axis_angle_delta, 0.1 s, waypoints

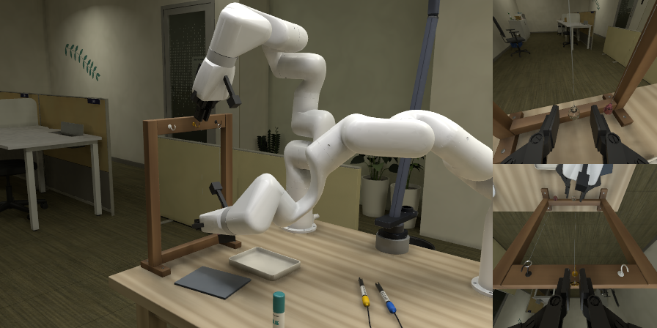R 488 -326 438, 3 -45 -89, 100 6 1, 13. L 491 -309 122, -19 -93 -31, -98 20 0, 45. Camera 1281 673 540, -68 -71 -19, -72 69 0

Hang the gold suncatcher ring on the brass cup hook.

right position: 0.0 -0.3 -0.8; gripper: 0.9
left position: 0.7 2.2 1.0; rotation: -0.25 -0.49 0.83 0.1; gripper: 5.8
